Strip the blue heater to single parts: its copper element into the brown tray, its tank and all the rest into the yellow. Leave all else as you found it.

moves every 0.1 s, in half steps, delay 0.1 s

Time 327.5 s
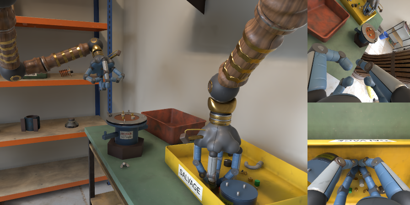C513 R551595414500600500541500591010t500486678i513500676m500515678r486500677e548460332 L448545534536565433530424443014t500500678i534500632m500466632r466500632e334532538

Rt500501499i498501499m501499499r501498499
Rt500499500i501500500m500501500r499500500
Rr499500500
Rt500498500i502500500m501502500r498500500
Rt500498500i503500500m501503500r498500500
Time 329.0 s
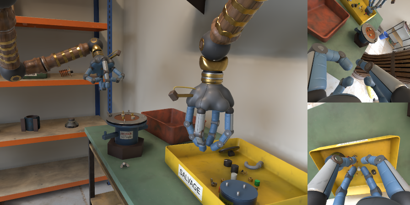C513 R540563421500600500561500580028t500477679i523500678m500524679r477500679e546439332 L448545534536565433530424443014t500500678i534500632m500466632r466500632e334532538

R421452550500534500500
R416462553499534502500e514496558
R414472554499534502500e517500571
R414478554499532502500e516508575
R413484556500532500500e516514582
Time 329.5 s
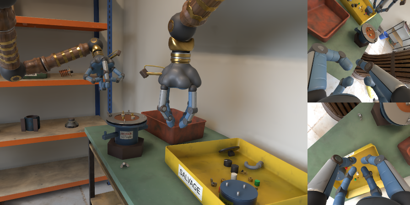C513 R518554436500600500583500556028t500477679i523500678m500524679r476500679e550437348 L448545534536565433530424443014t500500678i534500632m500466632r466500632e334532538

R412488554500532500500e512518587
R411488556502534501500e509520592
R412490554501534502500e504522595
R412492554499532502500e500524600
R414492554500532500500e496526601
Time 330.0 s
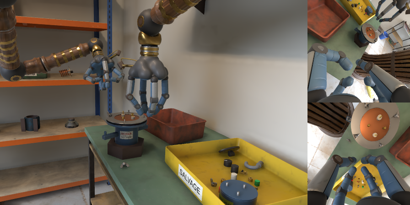C513 R494551451500600499596500528028t500477679i523500678m500524679r476500679e552442374 L448545534536565433530424443014t500500678i534500632m500466632r466500632e334532538

R414490554502534501500e487522602
R412490554502532501500e483520601
R412492554502528501500e476522604
R419492550500522500500e472518598
R427492543500514500500e471518585
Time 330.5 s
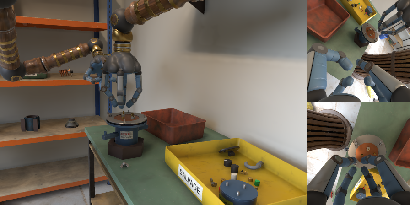C513 R471549467501600499600499500028t500477679i523500678m500524679r476500679e546447403 L448546534536565432530424443014t500500678i534500632m500466632r466500632e334532538

R445494532502508501500e479512558
R463496521e485506537
R483496510
R494498500
hold
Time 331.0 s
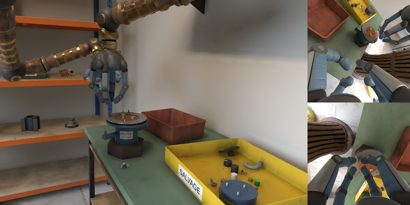C513 R462548473500600500600500496028t500477679i523500678m500524679r476500679e542448413 L448545534536565433530424443014t500500678i534500632m500466632r466500632e334532538

hold
R501516498499498502500
R501534498499494502500
R501546498502494501500
R501546496e499528504
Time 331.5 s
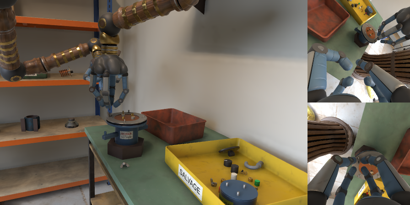C513 R462555473499600500600501499028t500477679i523500678m500524679r476500679e542453413 L448545534536565433530424443014t500500678i534500632m500466632r466500632e334532538

R499538496e498522506
R499526498e498516506
R499514498
hold
hold
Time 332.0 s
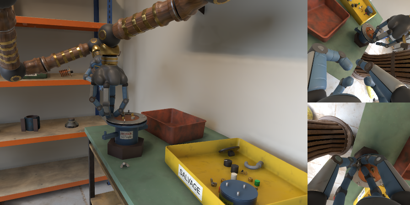C513 R462561473500600500600500499028t500477679i523500678m500524679r477500678e542457414 L448545534536565432530424443014t500500678i534500632m500466632r466500632e334532538

hold
hold
Re505530489
Re507554481
Re506564479
Re501566482
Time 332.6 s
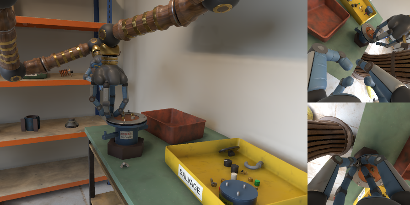C513 R462561473499600500600501499028t500477679i523500678m500524679r477500678e543466411 L448545534536565433530424443014t500500678i534500632m500466632r466500632e334532538

Re499566483
Re497566482
Re495566482
Re490566483
Re488564484
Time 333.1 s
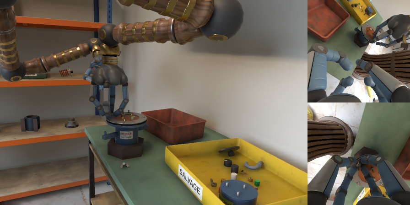C513 R462561473499600500600501499028t500477679i523500678m500524679r477500678e542484405 L448545534536565433530424443014t500500678i534500632m500466632r466500632e334532538

Re485564485
Re483564487
Re481562486
Re479562488
Re476560489
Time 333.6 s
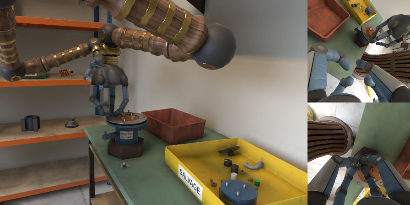C513 R462561473499600500600501499028t500477679i523500678m500524679r477500678e537501401 L448545534536565433530424443014t500500678i534500632m500466632r466500632e334532538

Re474560488
Re476550491
hold
hold
hold
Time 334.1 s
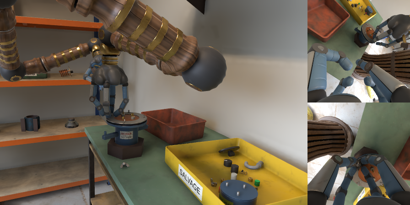C513 R462561473499600500600501499028t500477679i523500678m500524679r477500678e533511399 L448545534536565433530424443014t500500678i534500632m500466632r466500632e334532538

R499500498500498500500t500504500i498500501m500496500r502500501
R499498498500496500500t500506500i496500501m500494500r504500501e508480507
R501498496r505500500e514466510
R501500496500498500500t500504500i494500500m500495500r506500500e512470508
R499500498500498500500t500503498i496500497m500495497r504500497
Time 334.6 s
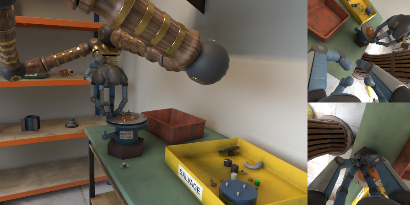C513 R462561473500600500600500501017t500483679i519500679m500519680r481500679e535506400 L448546534536565432530424443014t500500678i534500632m500466632r466500632e334532538

R499500498500494500500t500505497i493500496m500491495r507500496
R499500498500482500500t500505496i493500495m500490494r507500495
R499498498500470500500t500505497i494500497m500489494r507500496
R499498498500458500500t500505497i494500497m501488493r508501495
R499498498502448501500t500505497i494499496m502486492r509503495e511470505
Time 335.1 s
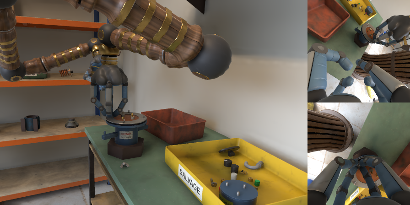C513 R462561472501600500597500523015t500485677i514501676m497519679r484497677e536503401 L448545534536565432530424443014t500500678i534500632m500466632r466500632e334532538

R499498498501444502500t500506497i492497496m504485492r510505495
R499498498499444502500t500507496i491497494m504484491r511504494
R498498499499444502500i489497494m505483490r512505493
R498498499500442500500t500508495i488495493m507482489r513506492
R499498498502426501500t500509495i488494493m508481489r514507492e505482504
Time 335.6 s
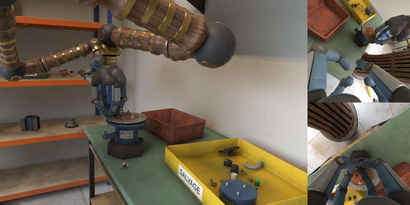C513 R462561472501600500573500569013t500486676i512507675m491518679r485492676e539496403 L448545534536565432530424443014t500500678i534500632m500466632r466500632e334532538

R498498499501410502500t500509495i488493493m509480489r514508492
R498498499499402502500t500507496i492493495m512484491r511507494e512458510
R500498500500400500500t500504498i496494498m504494497r508506496
R501498498500402500500i495496497m501494496r507505496e511452512
R501500496500404500500t500501500i499496500m499498499r504505498
